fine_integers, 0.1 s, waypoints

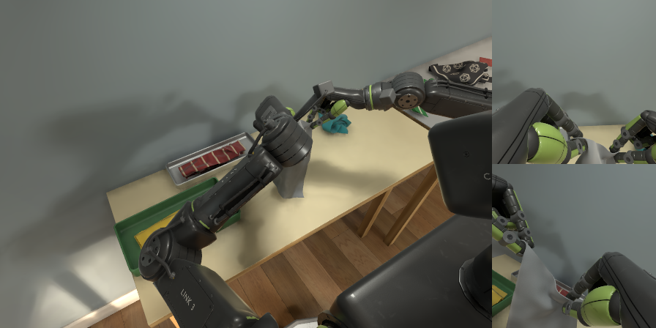R 488 -180 1025, 18 57 -80, 89 25 38, 0, tips 15 40 126, 17 54 126, 6 45 65, -10 42 57, -22 41 52. L 476 -91 1084, 25 -68 -69, -97 -18 -18, 0, tips 14 -38 125, 16 -52 126, 6 -45 63, -10 -43 56, -22 -42 51. Base. Camera 53 259 1515, 59 -32 -74, -50 -87 -2
48756,-17994,102460,-15867,-23402,-8915,0,1517,4044,12556,1658,5393,12619,617,4457,6501,-968,4222,5734,-2204,4107,5187,47560,-9100,108395,19224,-17326,9911,0,1396,-3798,12528,1649,-5193,12574,640,-4504,6252,-993,-4322,5593,-2186,-4177,5098,0,0,0

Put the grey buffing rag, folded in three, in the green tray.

48748,-18030,102418,-15865,-23442,-8914,1907,1517,2144,12356,1458,7293,12519,617,4357,7301,-968,4122,6234,-2104,3907,5887,47526,-9079,108369,19211,-17343,9881,0,1562,-5221,12081,1876,-3868,12068,641,-4479,6312,-1027,-4276,5537,-2143,-4152,5150,5,-54,-2
